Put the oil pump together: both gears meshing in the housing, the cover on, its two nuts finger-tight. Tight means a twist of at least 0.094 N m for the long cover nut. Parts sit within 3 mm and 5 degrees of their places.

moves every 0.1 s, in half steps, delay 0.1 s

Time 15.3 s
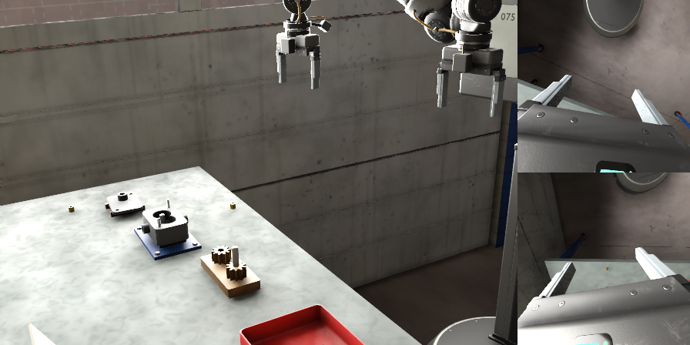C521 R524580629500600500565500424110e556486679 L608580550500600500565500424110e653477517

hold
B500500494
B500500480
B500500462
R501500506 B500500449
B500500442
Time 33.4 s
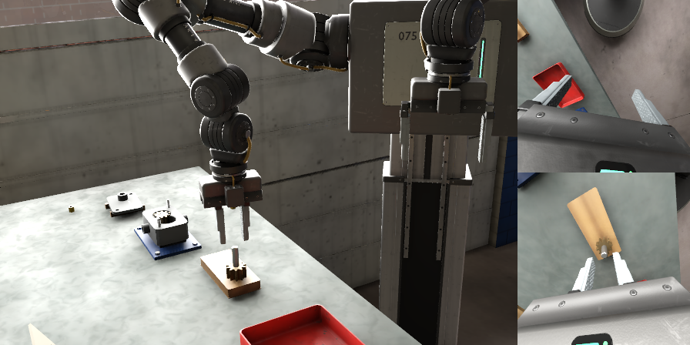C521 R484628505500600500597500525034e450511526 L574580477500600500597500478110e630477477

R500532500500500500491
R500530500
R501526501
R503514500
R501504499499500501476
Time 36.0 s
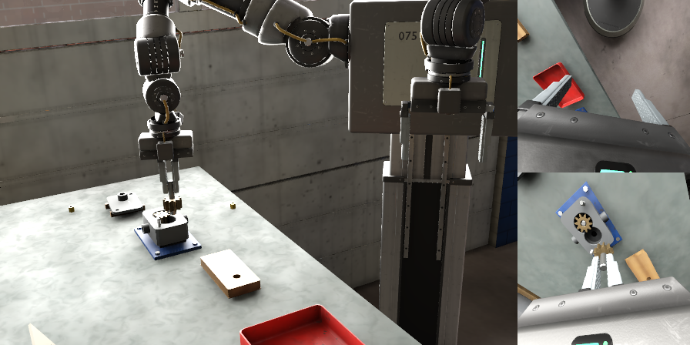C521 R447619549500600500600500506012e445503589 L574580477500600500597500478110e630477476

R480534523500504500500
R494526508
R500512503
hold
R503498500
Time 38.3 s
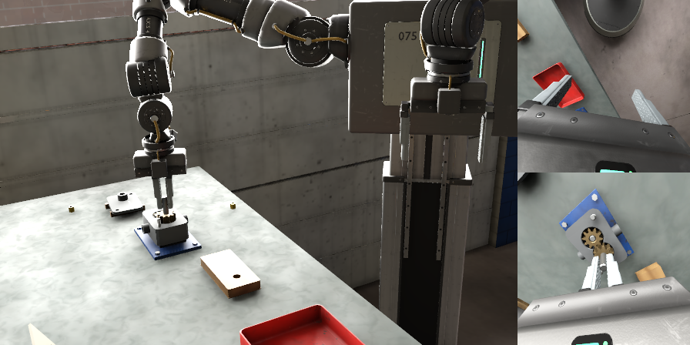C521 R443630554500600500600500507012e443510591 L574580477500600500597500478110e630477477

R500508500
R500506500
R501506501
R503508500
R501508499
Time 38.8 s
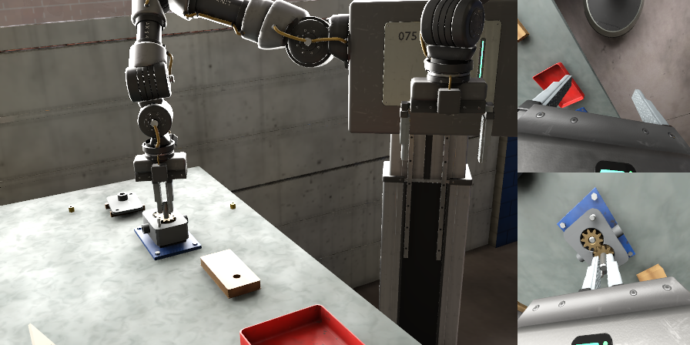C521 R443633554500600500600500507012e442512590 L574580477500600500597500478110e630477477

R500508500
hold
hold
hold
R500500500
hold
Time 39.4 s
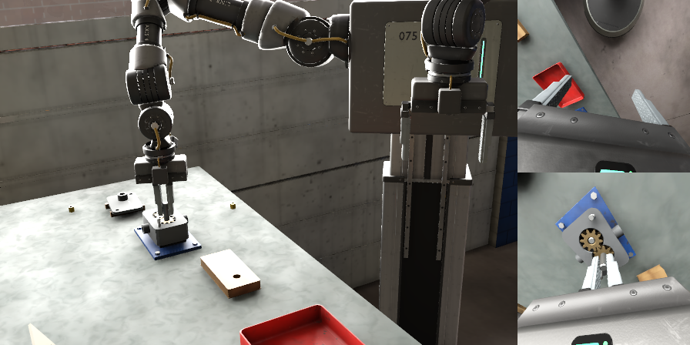C521 R443634554500600500600500507012e441514590 L574580477500600500597500478110e630477476

hold
hold
R500498500
hold
hold
hold
hold
R500500500500500500514
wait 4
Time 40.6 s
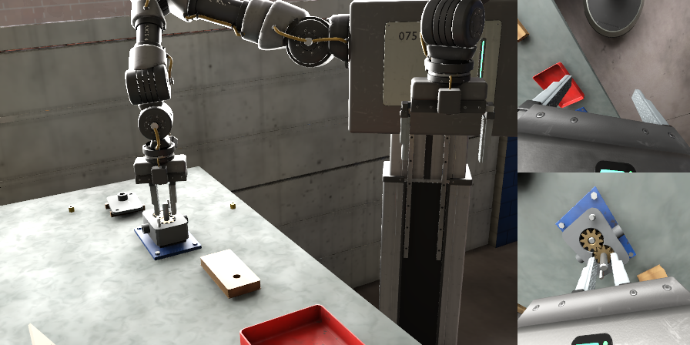C521 R443634554500600500600500507026e441514590 L574580477500600500597500478110e630477477

hold
R503492500
R501478501
R492466512500498500518
R480460531500494500500
R464466556500490500532
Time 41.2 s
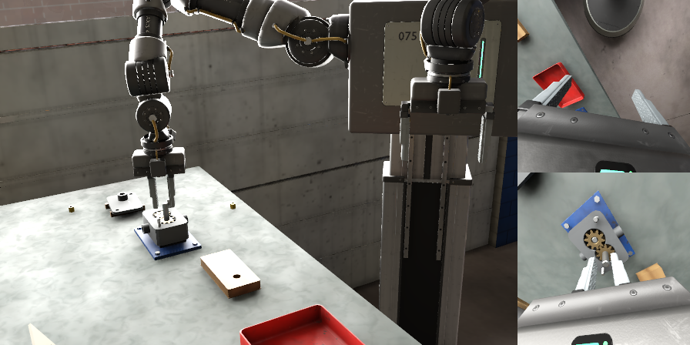C521 R442629556500600500600500508027e443509591 L574580477500600500597500478110e630477477

R450484576500488500500
R440502589500486500522
R434514594500484500500
R434520594500484500513
R435520593500484500500
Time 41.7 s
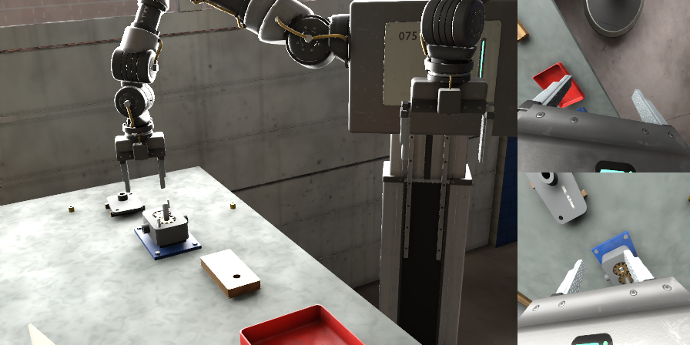C521 R427627578500600500598500521078e448502598 L574580477500600500597500478110e630477476

R436520594500484500512
R436520594501484501500
R444524582501486501500
R457528563500488503500
R472528541
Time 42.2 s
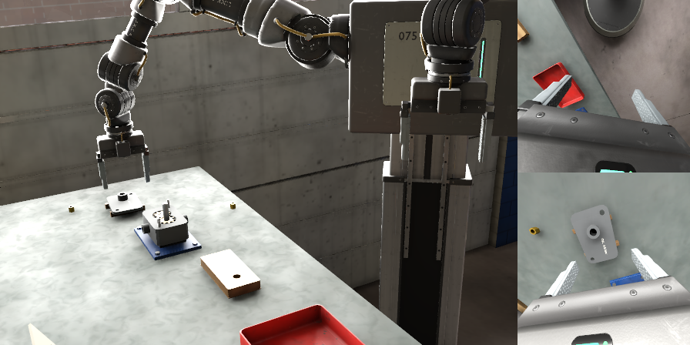C521 R410634601501600500594500535096e446509601 L574580477500600500597500478110e630477476

R488524519500498500500
R498514507500498500503
R500504503501500501500
R500500500
hold
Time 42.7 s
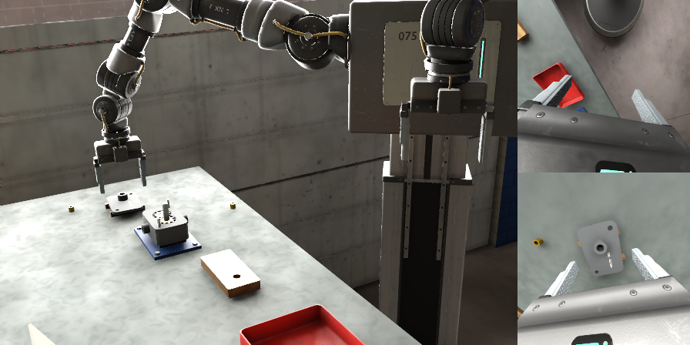C521 R407638606500600500593500537099e444515601 L574580477500600500597500478110e630477476

hold
hold
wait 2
R499522499500498500496
R497546497500496500491
R497550497
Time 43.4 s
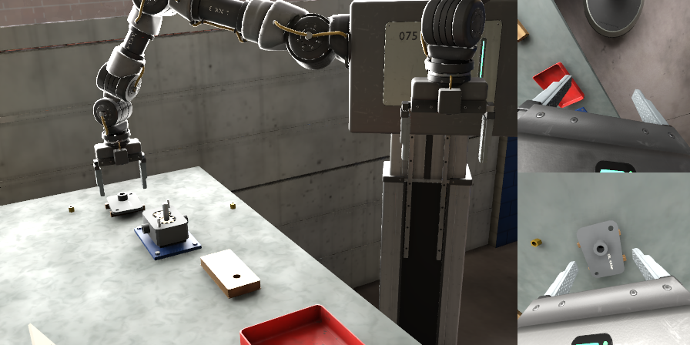C521 R407641605500600500592500538099e443516601 L574580477500600500597500478110e630477477

R499540499
R500522500
R500506500500500500475
hold
hold
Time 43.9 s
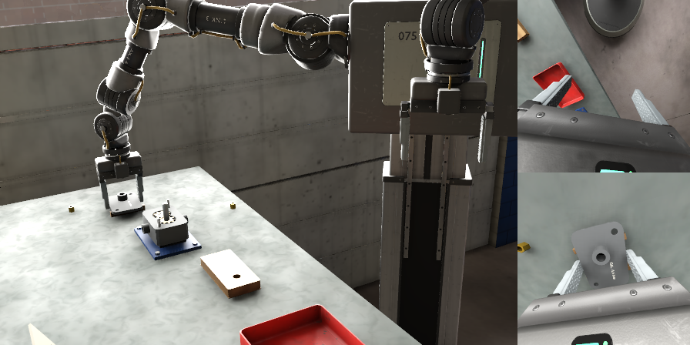C521 R406649605500600500592500539078e441524599 L574580477500600500597500478110e630477477

hold
hold
hold
R503482497500494500500
R506466492500484500500
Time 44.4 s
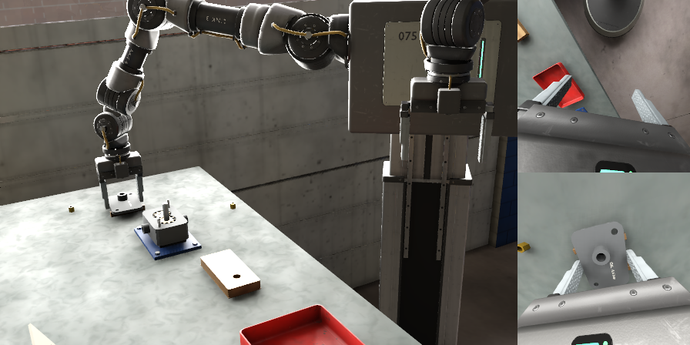C521 R406648605500600500592500539078e441524599 L574580477500600500597500478110e630477477

R515456481500464500500
R526454469500440500500
R532458458500420500500
R534466451500408500500
R535470450500402500500
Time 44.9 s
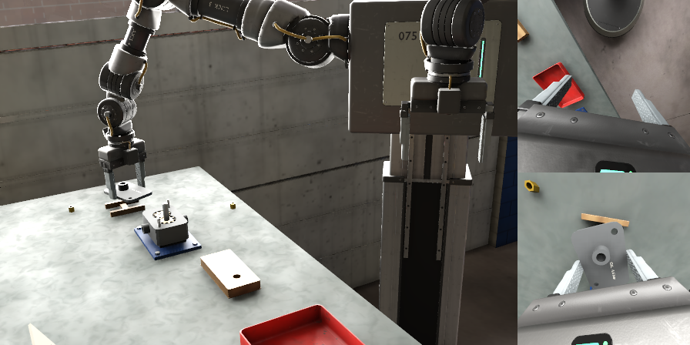C521 R412638597500600500560500580078e443513597 L574580477500600500597500478110e630477477

R537470448499400499500
R538470450499402499500
R538470450500402500500
R538470450500400500500
R538472450499402499500
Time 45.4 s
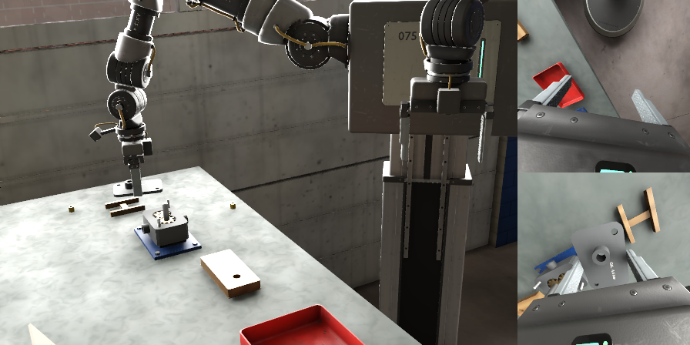C521 R422630583499600500470499595078e446502588 L574580477500600500597500478110e630477477

R537474448499402499500
R537476448500402500500
R537480451500402500500
R538482450500400500500
R538486450499402499500
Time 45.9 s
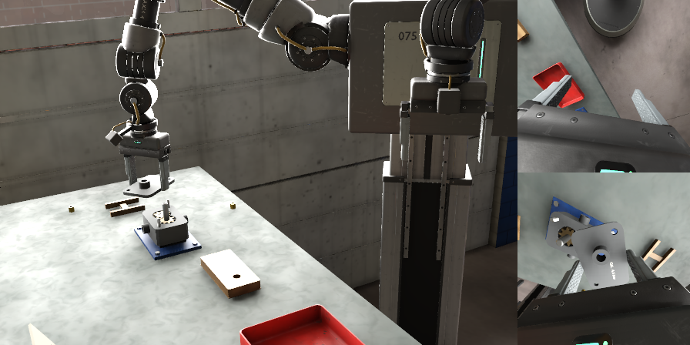C521 R433624570500600500405500531078e449494579 L574580477500600500597500478110e630477477

R535490452499406499500
R529500461500420500500e499498469
R523510469500440500500e493508471
R514514480500462500500
R508512491500480500500
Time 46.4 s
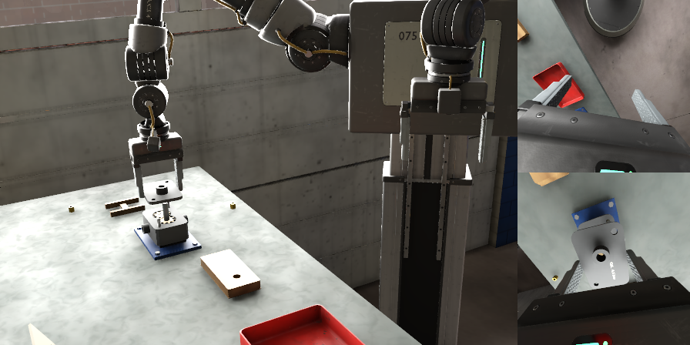C521 R441624559500600500409500460078e449492571 L574580477500600500597500478110e630477477

R503506497
hold
hold
hold
hold
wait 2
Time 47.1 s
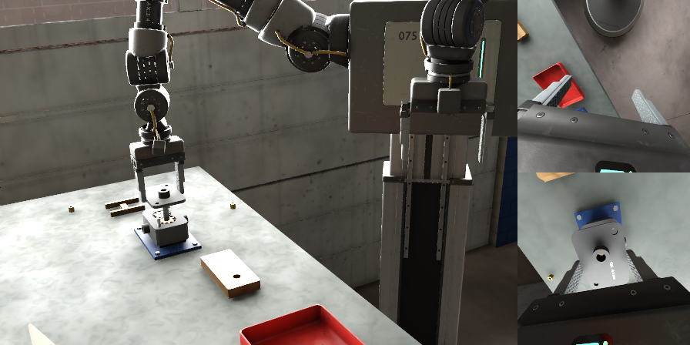C521 R441625558500600500411500455078e448494570 L574580477500600500597500478110e630477476

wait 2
R501500499
R501506499
R500510500
R500510500
R500508500
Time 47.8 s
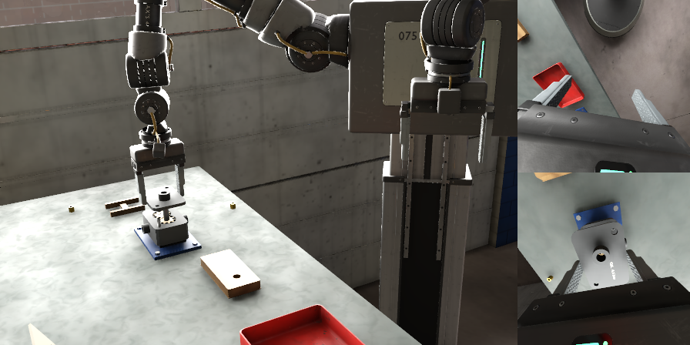C521 R441627558500600500411500455078e447495570 L574580477500600500597500478110e630477476

R503508500
R503510500
R500510500
R500508500
R501508499
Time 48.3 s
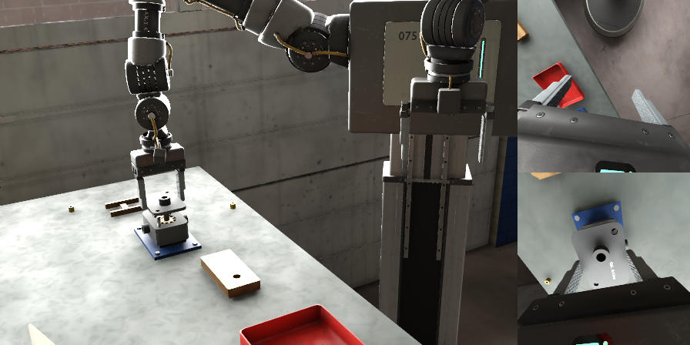C521 R441630558500600500411500455078e445498571 L574580477500600500597500478110e630477476

R503510500
R501510501
R500510500
R500510500
R500508500
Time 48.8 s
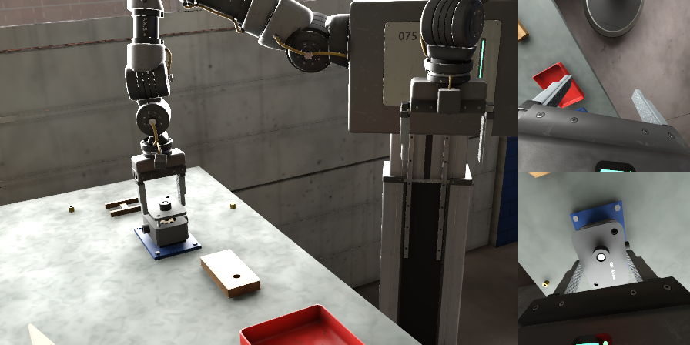C521 R441633558500600500411500455078e444501571 L574580477500600500597500478110e630477476

R500508500
R501508499
R503508500
R501510501
R500510500
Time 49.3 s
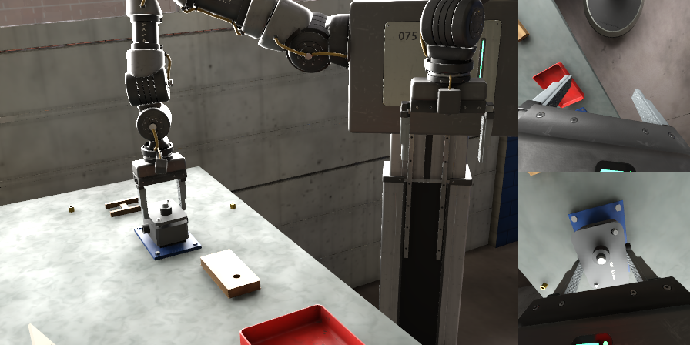C521 R441636558500600500411500455078e442504571 L574580477500600500597500478110e630477476

R500510500
R500508500
R500506500
hold
hold
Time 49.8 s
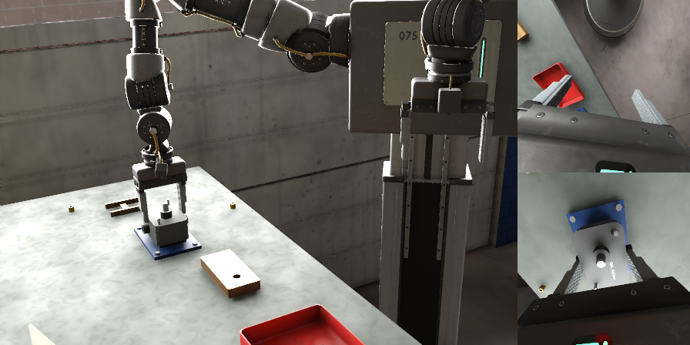C521 R441638558500600500411500455078e441506572 L574580477500600500597500478110e630477476

hold
R500500500
hold
hold
hold
R500498500
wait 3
R500500500500500500511
hold
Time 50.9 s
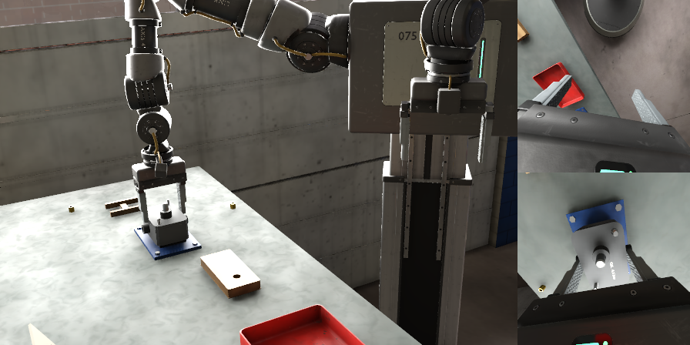C521 R441637558500600500411500455078e441506572 L574580477500600500597500478110e630477476

hold
hold
R503498500
R503486500
R503472503500500500489
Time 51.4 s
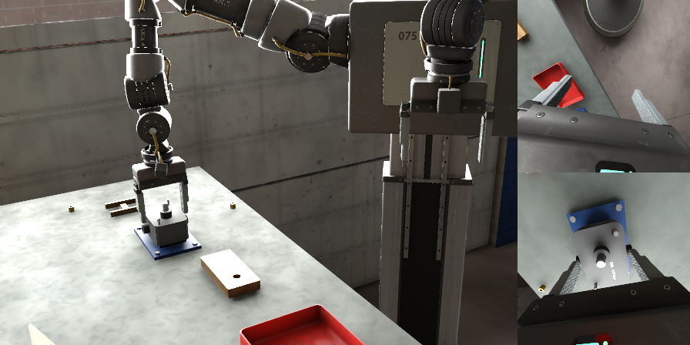C521 R441637558500600500411500455089e441506572 L574580477500600500597500478110e630477476

R512456513500502500500
R525446526500506500472
R544456546500510500500
R560478564499514499487
R568504573499516499500
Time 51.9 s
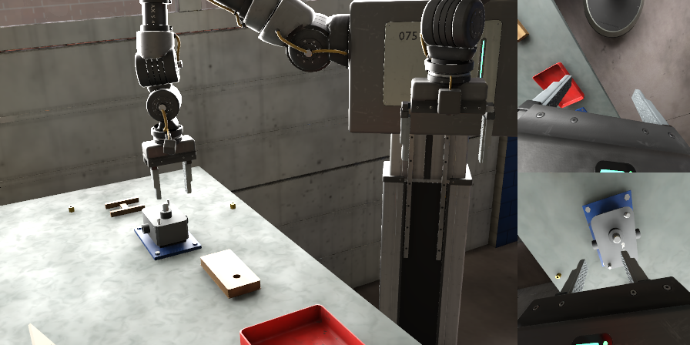C521 R449626566500600500408500460054e447495574 L574580477500600500597500478110e630477476

R571524576500516500490
R573536579501516499500e481546541
R573540579501518499491e478560544
R572538578500518500500e479570551
R569538575500516500500
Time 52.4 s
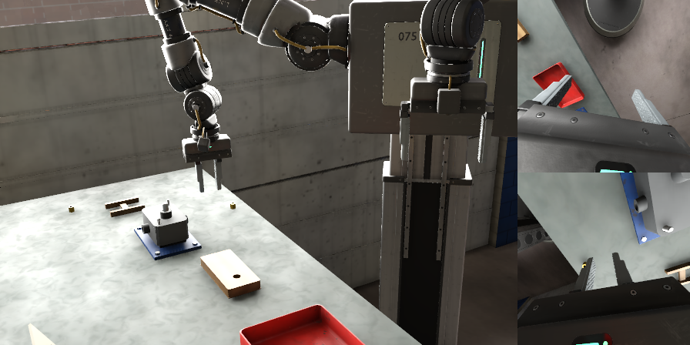C521 R468634587501600500403500475032e445503586 L574580477500600500597500478110e630477477

R557540561500512500500
R539540543500508500500
R523532525501506499500
R511522509
R504510502
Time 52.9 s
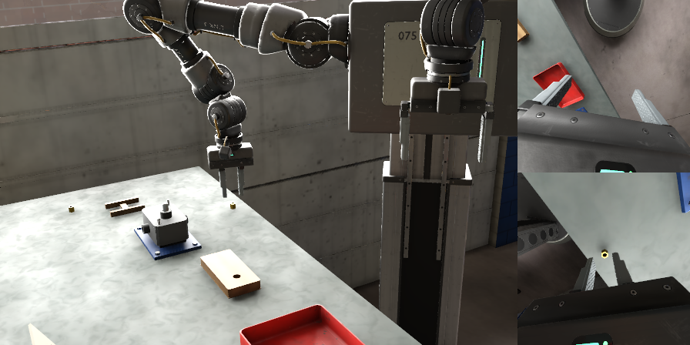C521 R479644599501600500401501484032e440523595 L574580477500600500597500478110e630477476

hold
R501500501
hold
hold
hold
hold
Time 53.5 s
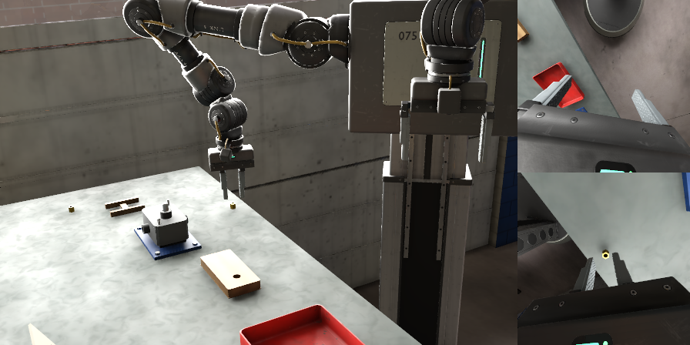C521 R479645599501600500401501484032e439525595 L574580477500600500597500478110e630477476

hold
R497504500501514501497
R497510500500528503500
R497516500499534501500
R496520501500532500492
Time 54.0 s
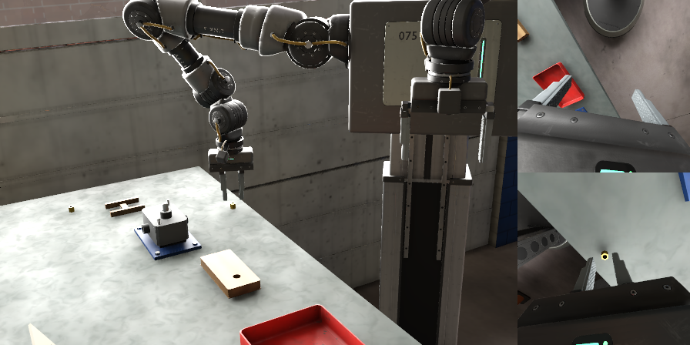C521 R479646599500600500400500498029e439526595 L574580477500600500597500478110e630477476

R497524500501520501500
R500522500501508501500
R501514499
R500504500500500500477
hold
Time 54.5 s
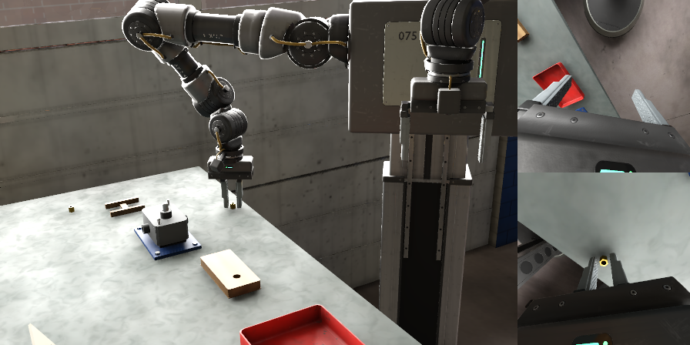C521 R478651599499600500401499511017e438532594 L574580477500600500597500478110e630477476

hold
hold
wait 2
R499486499500498500500
R493470495500494500500
R477458483500482500500
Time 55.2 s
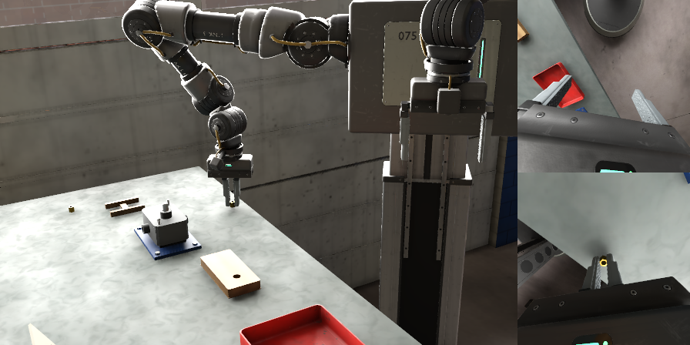C521 R478649599500600500400499510013e438530594 L574580477500600500597500478110e630477476

R461450468500468500500
R442450456500452500500
R428454446500442500500
R420454440500438500500
R423456440500438500500
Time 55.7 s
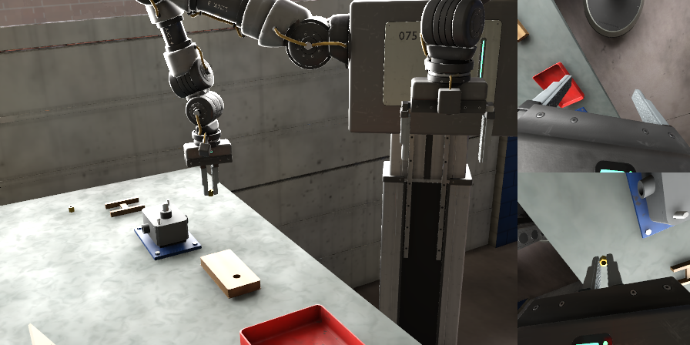C521 R463636588499600500405499469013e443508591 L574580477500600500597500478110e630477476

R421460442500438500500
R425464443500440500500
R438480451500450500500
R454496463500462500500
R473508479500478500500
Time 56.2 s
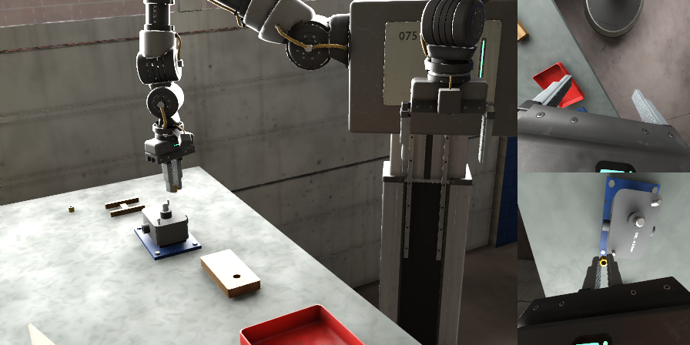C521 R444628573500600500434500425013e448496584 L574580477500600500597500478110e630477477

R488512492499490501500
R496508498
hold
hold
hold
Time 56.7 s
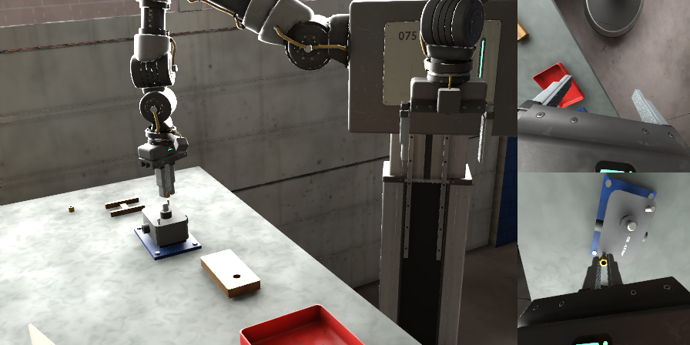C521 R442630571499600499440499420013e446498583 L574580477500600500597500478110e630477476

hold
hold
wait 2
R500498500501500499500
hold
R500500500
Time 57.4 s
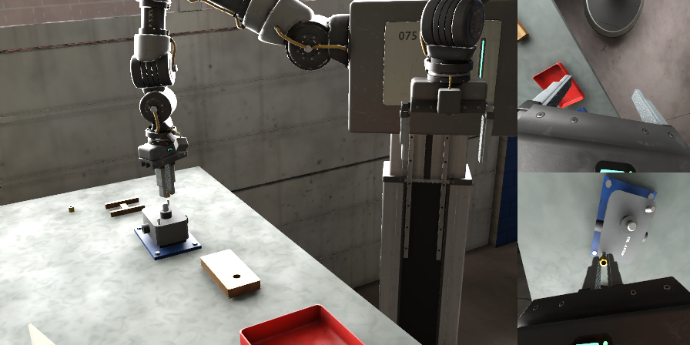C521 R442629571500600500440499420013e447498583 L574580477500600500597500478110e630477476

hold
hold
R503504500
R501506499
R501508499
R500510500
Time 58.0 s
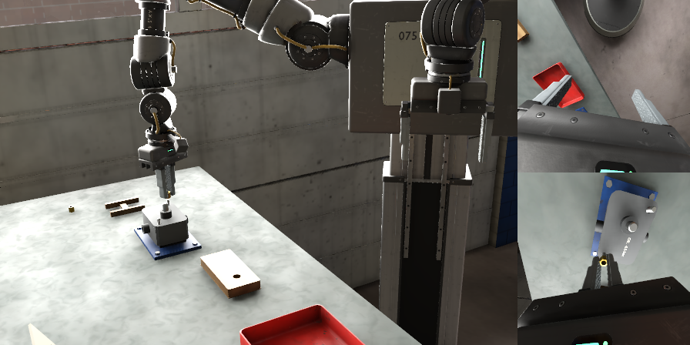C521 R442630571500600500440500420013e446499582 L574580477500600500597500478110e630477476

R500510500
R501510501
R501510501
R500508500
R500504500
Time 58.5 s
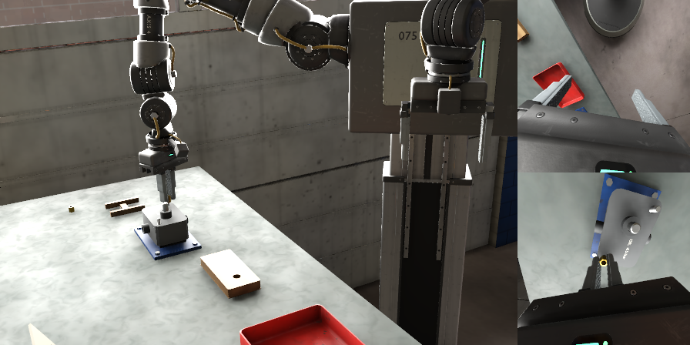C521 R442633571500600500440500420013e445501583 L574580477500600500597500478110e630477476

hold
hold
R500502500500550500500
R500502500500598500500
R500502500500616500500
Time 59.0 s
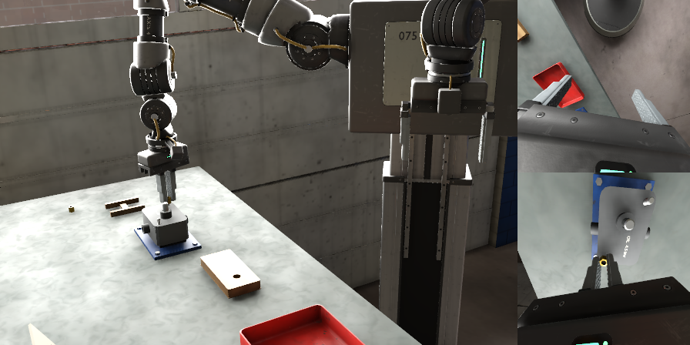C521 R442633571500600500422500438012e444502583 L574580477500600500597500478110e630477476

R500502500500618500500
R500502500500616500500e499502501
R500502500500620500500
R500502500501618501500
R501502501501616501500
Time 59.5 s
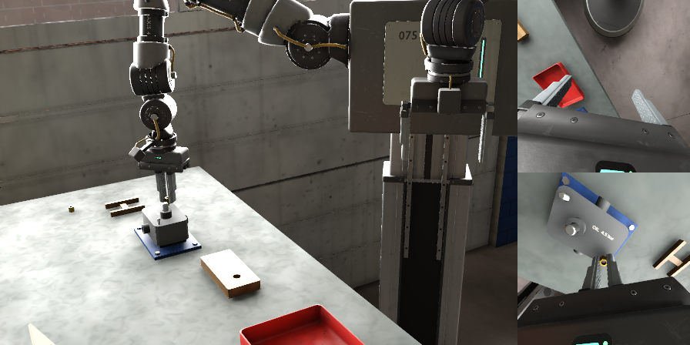C521 R442633571500600500410500543012e444502585 L574580477500600500597500478110e630477476

R501502501500618500500
R501502501500618500500
R501502501500616500500
R501502501500616500500
R500502500500618500500
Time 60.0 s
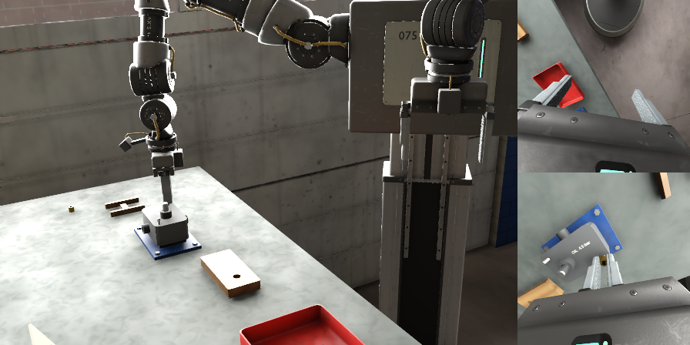C521 R442634571500600500497500600012e445503587 L574580477500600500597500478110e630477476

R500502500500618500500
R500502500500618500500
R500502500500618500500
R500502500500618500500
R500502500500618500500
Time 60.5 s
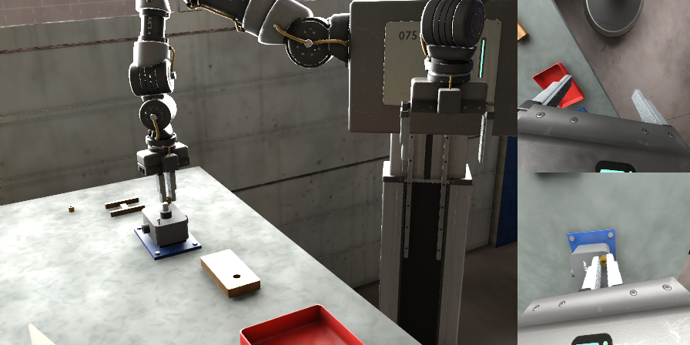C521 R442634571500600500588500547012e445504590 L574580477500600500597500478110e630477476

R500502500500616500500e500502500
R500502500500618500500
R500502500500618500500
R500502500500616500500
R500502500500618500500
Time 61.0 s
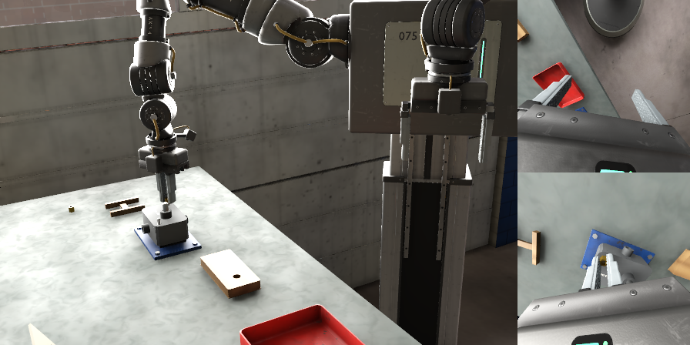C521 R442634571500600500581500442012e445504591 L574580477500600500597500478110e630477477

R500502500500608500500
R500502500500568500500
R500502500500524500510
R500502500500504500508
hold
